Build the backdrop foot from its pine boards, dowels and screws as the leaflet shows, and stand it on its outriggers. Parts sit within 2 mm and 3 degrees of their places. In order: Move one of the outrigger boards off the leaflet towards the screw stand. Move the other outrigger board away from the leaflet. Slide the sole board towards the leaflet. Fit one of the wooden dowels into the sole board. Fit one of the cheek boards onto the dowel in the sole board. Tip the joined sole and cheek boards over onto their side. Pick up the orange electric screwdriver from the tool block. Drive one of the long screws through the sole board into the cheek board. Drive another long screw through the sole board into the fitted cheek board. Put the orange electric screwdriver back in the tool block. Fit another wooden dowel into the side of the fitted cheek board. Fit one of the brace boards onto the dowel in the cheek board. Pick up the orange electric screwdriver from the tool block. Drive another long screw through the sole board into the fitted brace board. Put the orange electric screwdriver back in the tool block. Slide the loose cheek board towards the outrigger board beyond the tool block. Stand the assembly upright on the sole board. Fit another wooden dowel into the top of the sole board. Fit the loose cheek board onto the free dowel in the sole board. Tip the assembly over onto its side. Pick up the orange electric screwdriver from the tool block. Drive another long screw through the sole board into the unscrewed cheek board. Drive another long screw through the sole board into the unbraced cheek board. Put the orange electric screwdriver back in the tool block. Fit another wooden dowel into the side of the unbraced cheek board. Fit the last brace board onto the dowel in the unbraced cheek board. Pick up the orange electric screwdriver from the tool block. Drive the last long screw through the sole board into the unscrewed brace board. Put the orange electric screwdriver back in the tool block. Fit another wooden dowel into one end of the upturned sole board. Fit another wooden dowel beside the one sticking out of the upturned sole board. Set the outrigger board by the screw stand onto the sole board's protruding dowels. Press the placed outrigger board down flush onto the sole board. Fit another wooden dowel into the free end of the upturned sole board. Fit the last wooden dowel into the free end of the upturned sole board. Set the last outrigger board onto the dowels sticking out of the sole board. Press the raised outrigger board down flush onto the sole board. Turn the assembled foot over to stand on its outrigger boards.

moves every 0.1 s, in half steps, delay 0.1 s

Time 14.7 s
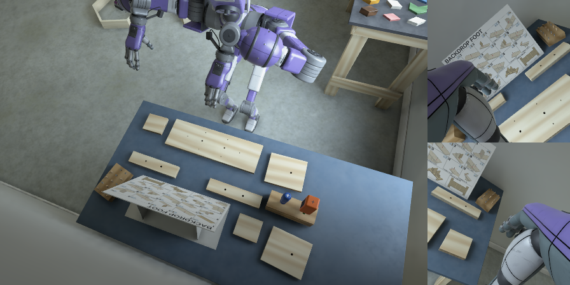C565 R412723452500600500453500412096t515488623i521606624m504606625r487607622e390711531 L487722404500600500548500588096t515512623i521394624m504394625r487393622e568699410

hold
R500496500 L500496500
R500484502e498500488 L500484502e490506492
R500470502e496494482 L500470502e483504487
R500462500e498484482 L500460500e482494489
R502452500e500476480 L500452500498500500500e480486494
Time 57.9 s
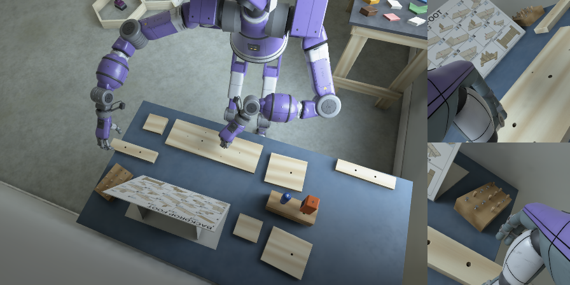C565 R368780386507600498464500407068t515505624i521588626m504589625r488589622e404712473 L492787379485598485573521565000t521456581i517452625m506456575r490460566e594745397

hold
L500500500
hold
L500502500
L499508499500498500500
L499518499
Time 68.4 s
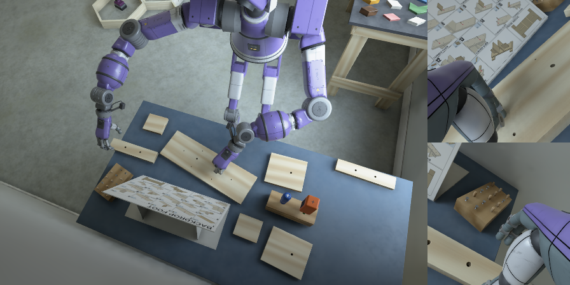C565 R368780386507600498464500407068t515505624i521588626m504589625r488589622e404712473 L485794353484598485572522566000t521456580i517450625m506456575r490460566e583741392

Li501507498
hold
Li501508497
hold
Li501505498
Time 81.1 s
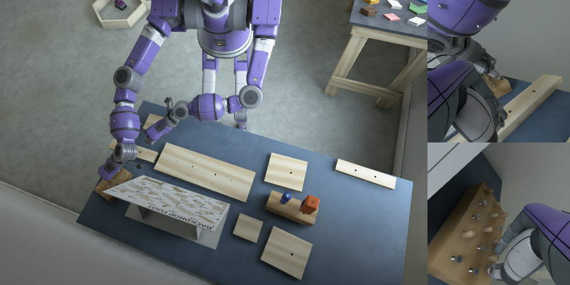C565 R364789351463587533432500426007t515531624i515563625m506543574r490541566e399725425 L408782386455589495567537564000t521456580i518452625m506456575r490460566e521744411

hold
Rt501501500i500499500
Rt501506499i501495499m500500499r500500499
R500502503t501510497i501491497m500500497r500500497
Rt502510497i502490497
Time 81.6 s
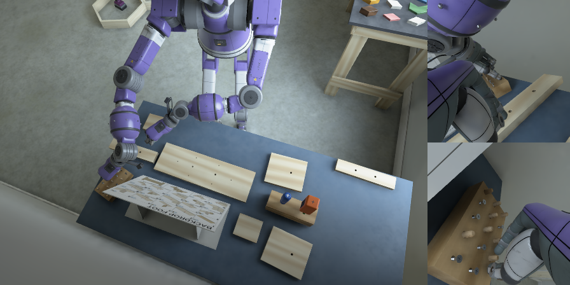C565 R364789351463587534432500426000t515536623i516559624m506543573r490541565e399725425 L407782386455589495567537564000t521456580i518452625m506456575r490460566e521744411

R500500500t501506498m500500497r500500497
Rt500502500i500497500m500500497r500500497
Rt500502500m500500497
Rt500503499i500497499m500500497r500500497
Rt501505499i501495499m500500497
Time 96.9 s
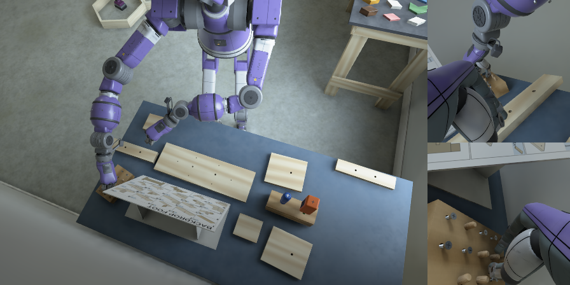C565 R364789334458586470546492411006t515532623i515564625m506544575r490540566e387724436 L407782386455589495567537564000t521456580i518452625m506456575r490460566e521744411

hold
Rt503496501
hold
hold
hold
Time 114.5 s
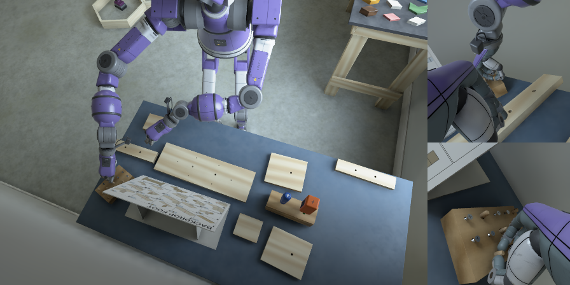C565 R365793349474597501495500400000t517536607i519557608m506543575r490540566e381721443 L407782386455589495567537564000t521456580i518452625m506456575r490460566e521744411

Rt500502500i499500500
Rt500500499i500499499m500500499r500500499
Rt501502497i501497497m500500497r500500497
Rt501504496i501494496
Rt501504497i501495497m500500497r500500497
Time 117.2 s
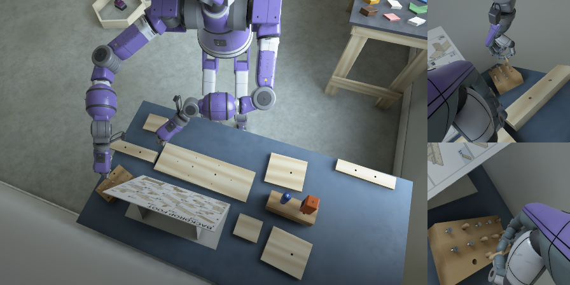C565 R365780349474597501495500400000t518536605i519554607m507545563r490543556e378716445 L427775381463593495566530569000t521456580i518452625m506456575r490460566e539738404

L587468478503494488500e568464483
L588468477504492489500e569460487
L588468477504492489500
L588468477503494488500
L584470478503494488500
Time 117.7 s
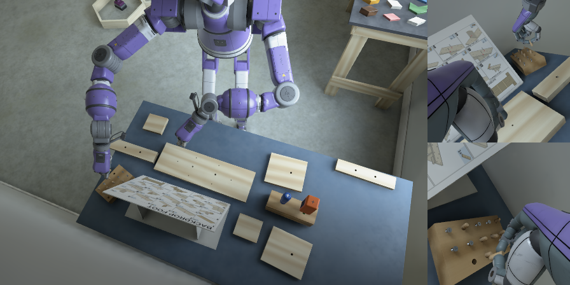C565 R365780349474597501495500400000t518536605i519554607m507545563r490543556e378716445 L449767375472596495564523574000t521456580i518452625m506456575r490460566e555729401

L587468476503492488500
L584468478504494489500e560454506
L587468478504494489500
L587470478505492486500
L588468477505492486500
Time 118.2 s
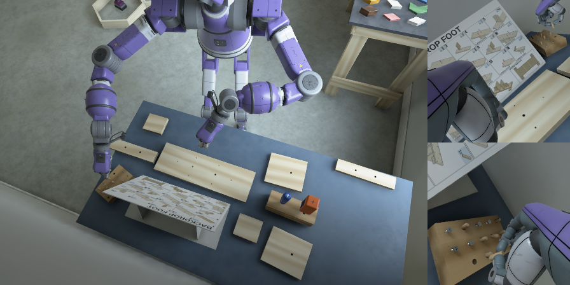C565 R365780349474597501495500400000t518536605i519554607m507545563r490543556e378716445 L476758369484599496561513578000t521456580i518452625m506456575r490460566e575717404

L586466477503494488500
L586468477504494489500e548462523
L587470478504492489500e548460526
L583472479503492488500
L573474479503494490500
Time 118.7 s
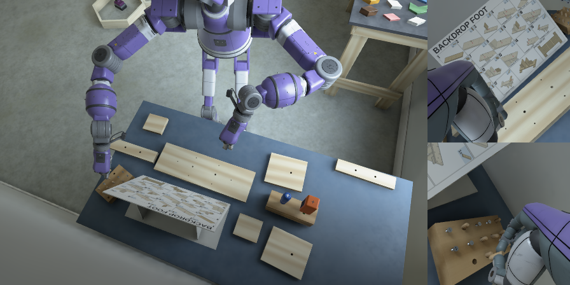C565 R365780349474597501495500400000t518536605i519554607m507545563r490543556e378716445 L500749363495600499556504583000t521456580i518452625m506456575r490460566e588707411

L552482485502496493500
L531488491
L513494497
Rt501505499i501494496
hold
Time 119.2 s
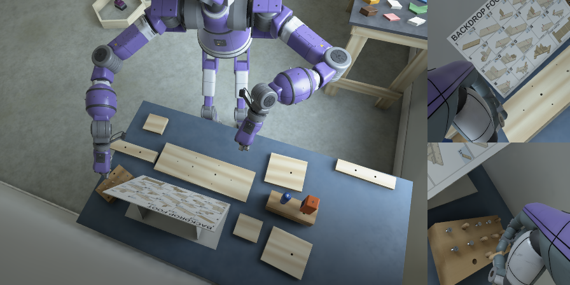C565 R365780349474597501495500400000t518536605i519554607m507545563r490543556e378716445 L511746360499600500554500584000t521456580i518452625m506456575r490460566e592705414

L499500498
R505500504500498500500
R516500511500494500500
R531500524500490500500
R552502541499484498500e476490541
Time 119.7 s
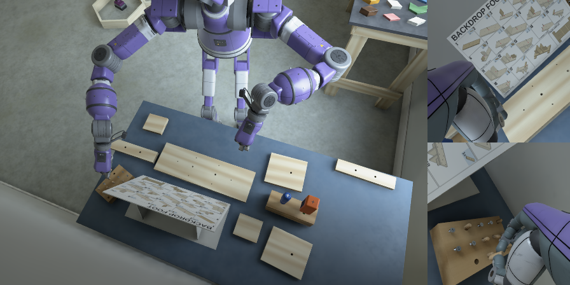C565 R367780351474597501498500400000t518536606i519554607m507545563r490543556e376716448 L511746360500600500554500584000t521456580i518452625m506456575r490460566e592705414

R566502553499480498500e474486548
R576502560499478498500
R578502558499476498500
R581504559500476497500
R580502552500476497500
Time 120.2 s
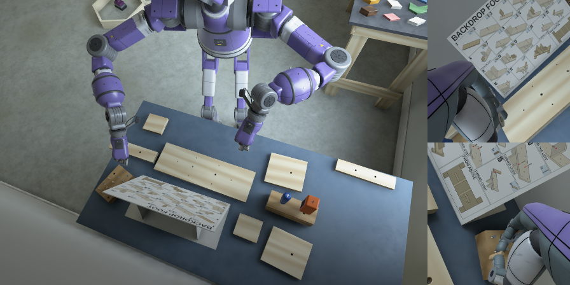C565 R384781363475597494516499401000t518536606i519554607m507545563r490543556e371714459 L511746360499600500554500584000t521456580i518452625m506456575r490460566e592704414

R586502540500476497500
R590504524499474498500
R593504509499474498500
R597502501500476497500e513512467
R597502498500476497500
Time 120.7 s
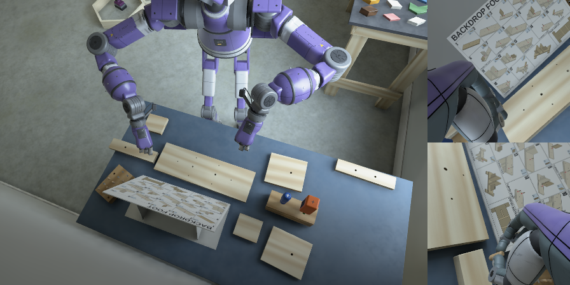C565 R411781372479597487541497409000t518536606i519554607m507545563r490543556e371716459 L511746360500600500554500584000t521456580i518452625m506456575r490460566e592705414

R593502496499476498500
R596502497499474498500 L500500500
R594502498499476498500
R597502498499476498500
R594502493499476498500e532516453
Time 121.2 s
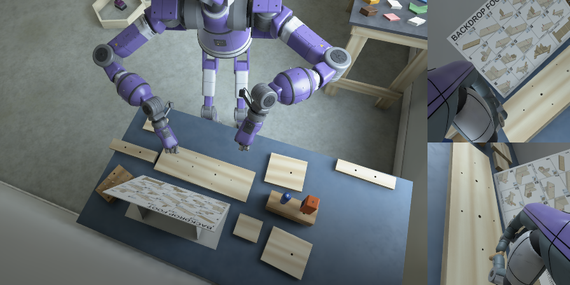C565 R438782371483597482561496421000t518536606i519554607m507545563r490543556e378722448 L511746360500600500554500584000t521456580i518452625m506456575r490460566e592705414

R592502485498476497500e538512448
R585502472498476497500
R577502456499476498500
R573502441499478498500
R568500435499478498500
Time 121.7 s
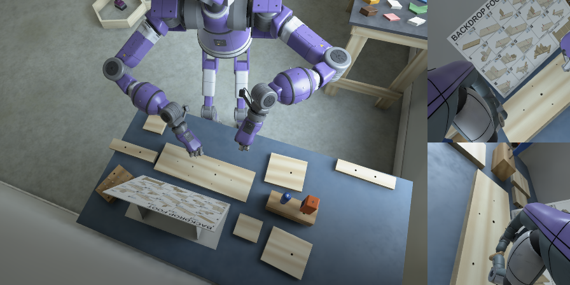C565 R460783365489597478576494435000t518536606i519554607m507545563r490543556e388724435 L511746360500600500554500584000t521456580i518452625m506456575r490460566e592705414

R565502434497478500500
R561506438497480500500
R554512446499484498500
R536524462499488498500
R521534478e535510486
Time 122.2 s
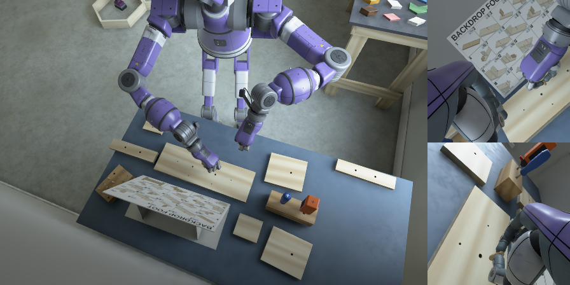C565 R479785346495597476587493452000t518536606i519554607m507545563r490543556e409725419 L511746360500600500554500584000t521456580i518452625m506456575r490460566e592705414

R507536492499498498500e519512495
R502530499
R498522501
R500510500
hold
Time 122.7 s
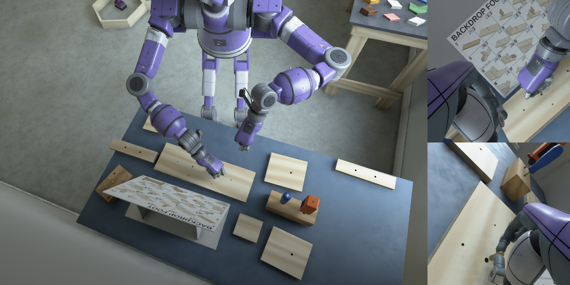C565 R480793345496597475588492453000t518536606i519554607m507545563r490543556e412727418 L511746360500600500554500584000t521456580i518452625m506456575r490460566e592705414

hold
R500502500
R500504500501500502500
R500506500
R499508498501498502500
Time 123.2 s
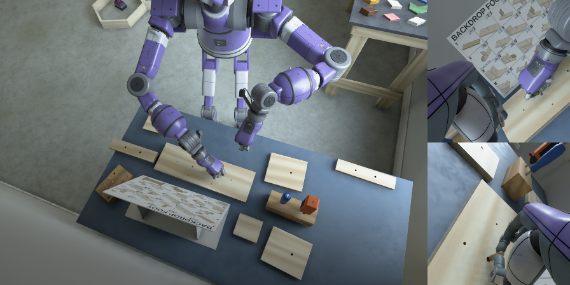C565 R480793345495597475588493453000t518536606i519554607m507545563r490543556e413727418 L511746360500600500554500584000t521456580i518452625m506456575r490460566e592705414

R500510500
R500508500
R500508500
R500508500
R498508501
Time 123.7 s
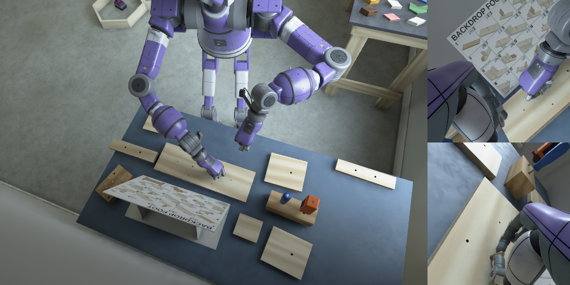C565 R480795344495597476589493454000t518536606i519554607m507545563r490543556e414728418 L511746360500600500554500584000t521456580i518452625m506456575r490460566e592705414

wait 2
Rt501504499i501495498
R498502501t500501499i500498499
Rt500499500i500501500
R500500500t500498500
R500498500t500498500i500502500
R500494500t500497501i500502500
R499484498t500494502i499507500m500500502r500499502
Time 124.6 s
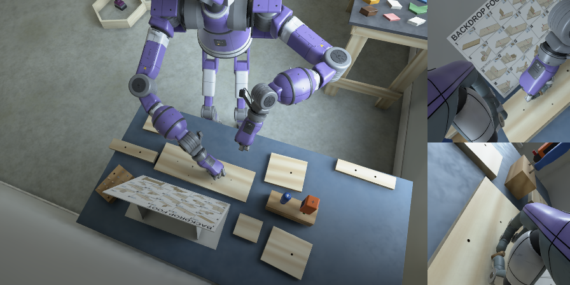C565 R480796345495597476589493454001t518534606i520556607m507545563r490543556e414728418 L511746360500600500554500584000t521456580i518452625m506456575r490460566e592705414

R500472500t500494500i499508500m500499506r500499505
R500462500t500497499i498507500m500498507r500499505
R500458500t500499499m500499507r500499506
R500462500m500500505r500499505
R500476500r500499504
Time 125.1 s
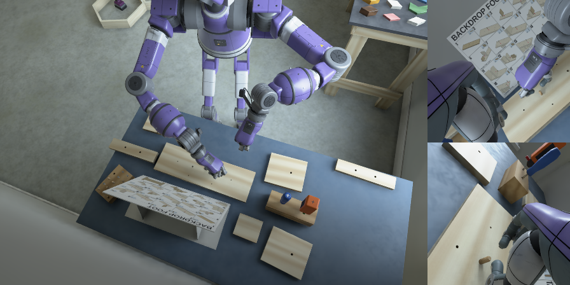C565 R480787344495597476589493454010t517528606i518565607m507543570r490541561e411725418 L511746360500600500554500584000t521456580i518452625m506456575r490460566e592705414

R500488500
Rm500500501r500500501
Rr500500501
hold
R498500501
R493494511
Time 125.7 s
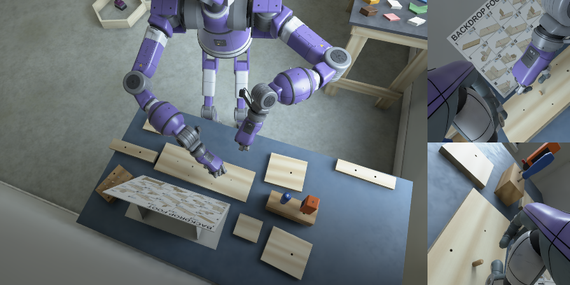C565 R480784345495597476589493454011t518528606i517566608m507543574r490540566e410723418 L511746360500600500554500584000t521456580i518452625m506456575r490460566e592705414

R483488523e470488510
R466478541
R454468558
R447464566
R445462570
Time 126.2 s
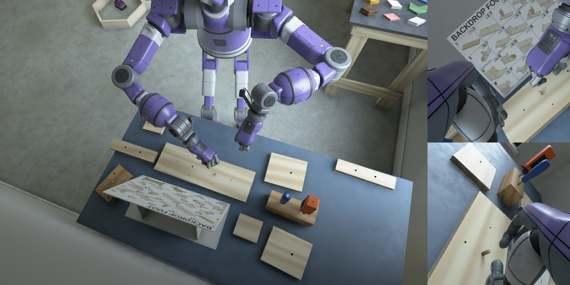C565 R470777357495597475589493454011t518528606i517566608m507543574r490540566e395719426 L511746360499600500554500584000t521456580i518452625m506456575r490460566e592705414

R447462569
R452466562
R464476548
R476484531
R488492514
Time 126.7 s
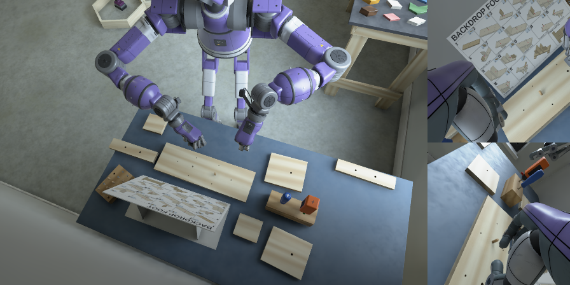C565 R460770371495597475589493454011t518528606i517566608m507543574r490540566e383715437 L511746360499600500554500584000t521456580i518452625m506456575r490460566e592705414

hold
R500500500
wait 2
B501502500
B502506500
B504511500
